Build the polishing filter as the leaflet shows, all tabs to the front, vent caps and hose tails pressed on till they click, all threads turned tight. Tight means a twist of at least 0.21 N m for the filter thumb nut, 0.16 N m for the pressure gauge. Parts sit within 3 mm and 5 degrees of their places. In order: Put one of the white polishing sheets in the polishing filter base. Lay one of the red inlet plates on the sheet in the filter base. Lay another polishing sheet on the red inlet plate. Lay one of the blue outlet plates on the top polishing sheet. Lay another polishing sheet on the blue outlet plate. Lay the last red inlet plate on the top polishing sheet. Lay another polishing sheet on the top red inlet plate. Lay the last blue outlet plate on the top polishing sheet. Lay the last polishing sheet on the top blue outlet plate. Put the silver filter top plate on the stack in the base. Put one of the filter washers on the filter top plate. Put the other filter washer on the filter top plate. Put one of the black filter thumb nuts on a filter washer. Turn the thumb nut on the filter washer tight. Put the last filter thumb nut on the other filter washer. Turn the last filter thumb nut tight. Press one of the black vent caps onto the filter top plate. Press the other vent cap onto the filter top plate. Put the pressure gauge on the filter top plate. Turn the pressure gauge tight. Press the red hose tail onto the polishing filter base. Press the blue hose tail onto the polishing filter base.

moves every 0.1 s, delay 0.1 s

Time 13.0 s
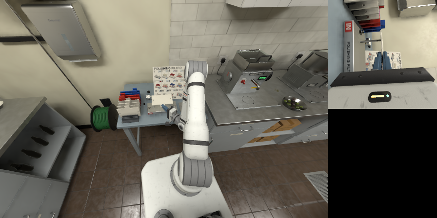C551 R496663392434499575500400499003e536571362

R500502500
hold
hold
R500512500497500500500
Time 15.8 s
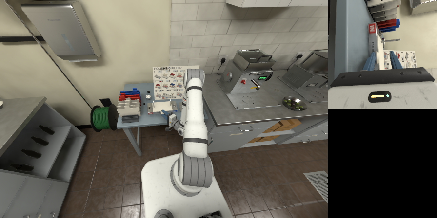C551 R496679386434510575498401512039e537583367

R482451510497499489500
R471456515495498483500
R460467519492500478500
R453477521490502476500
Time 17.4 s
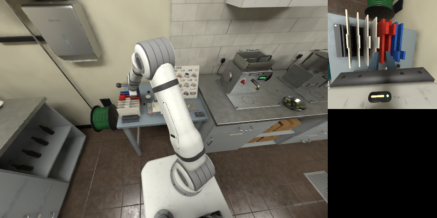C551 R430648409463588530483462591019e491543331

R458500510473503515500
R464504508477501514500
R475510505483499511500
R487511503491499507500
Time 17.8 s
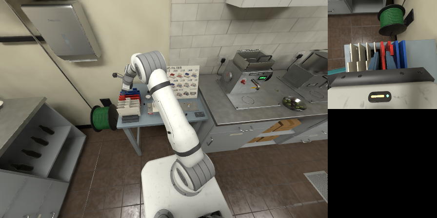C551 R414649413447585499490495599019e486558343

R495506501497500504500
R499501500
R501500500500500500500
hold
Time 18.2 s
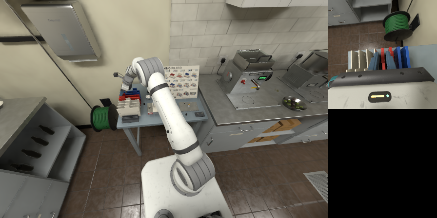C551 R412651413443582495490499599019e486560345

hold
R501508499
R501517500
R501521500
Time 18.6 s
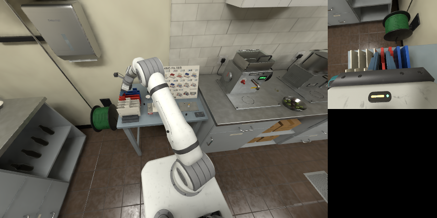C551 R412653413443582495490499599019e486561346

R500519500
R500511499
R500504500
hold
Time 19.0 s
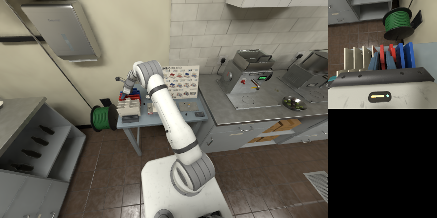C551 R412660413443582494490499599019e485565347

R500500500500500500481
R500499500
hold
hold
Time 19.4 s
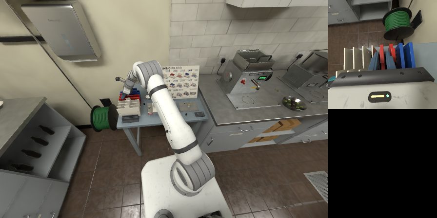C551 R412660414443582494490500599010e485565347

hold
hold
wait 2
R500477500
R501454500
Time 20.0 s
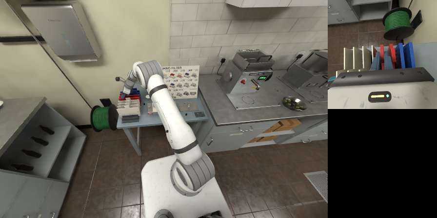C551 R412658413443582494490500599010e486563346

R506442500
R510444500
R514446501501500499500
R517449499504500498500
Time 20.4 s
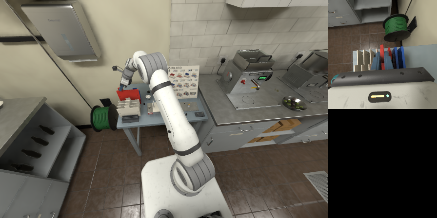C551 R415637414443582495490499599010e489555342

R520459493510501496500
R520473487517501493500
R519488483521500491500
R517498482523499491500
